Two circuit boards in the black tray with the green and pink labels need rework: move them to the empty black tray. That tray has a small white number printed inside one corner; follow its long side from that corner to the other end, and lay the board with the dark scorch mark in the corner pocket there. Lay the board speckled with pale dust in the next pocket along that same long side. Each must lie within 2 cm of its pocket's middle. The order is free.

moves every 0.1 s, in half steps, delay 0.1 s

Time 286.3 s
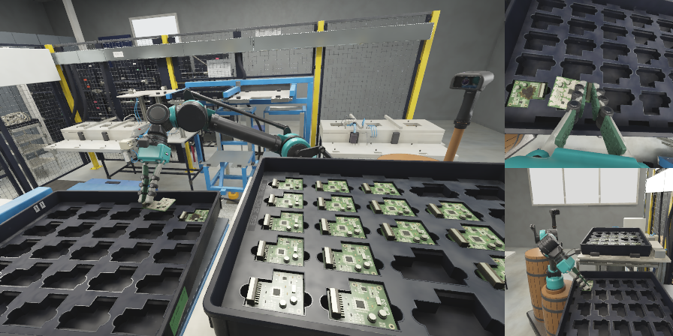C526 R414590392488577437402501519010

hold
hold
hold
hold
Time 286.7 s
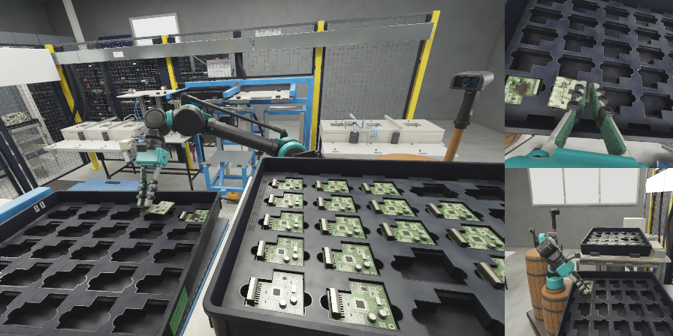C526 R413592392490577437401501516010

hold
R504494498
R506492498
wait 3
R504504498500496500500
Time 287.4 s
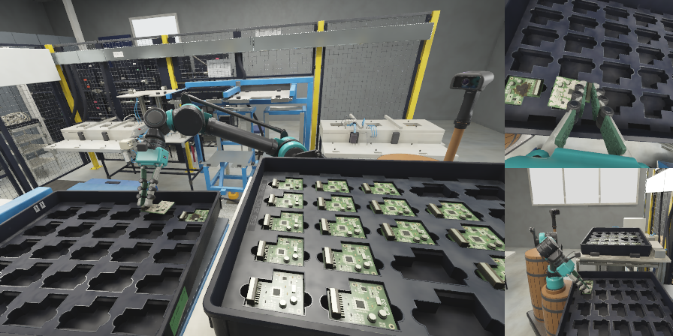C526 R413592392490577437401501516010

R504514496502492500500
R504516496502492500500
R504514496502492500500
R504512498502494498500
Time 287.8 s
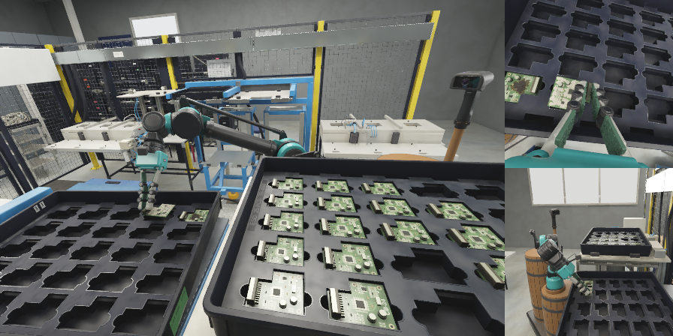C526 R413595392493577437401501512010

R504512498500496498500
R504510498500498500500
R504506500
R504504500
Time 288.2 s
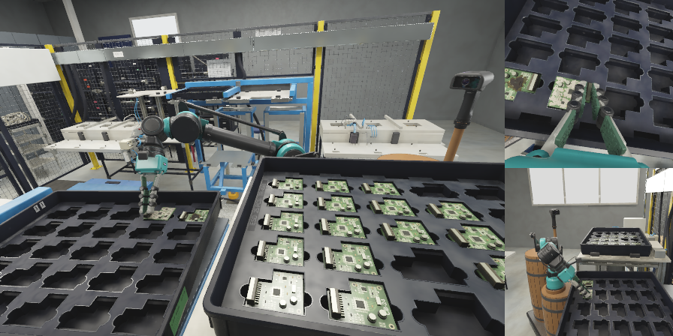C526 R413598391495578437400502509010

R504504500
R504502498
R504500498
R504498500
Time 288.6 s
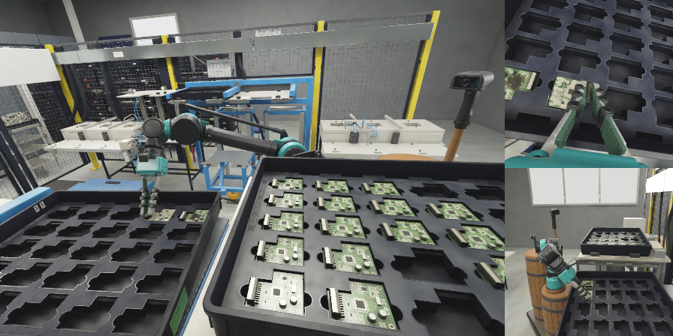C526 R413600391495578437400501509010

hold
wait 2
R502496498500500500514
R502496498500500500511
hold
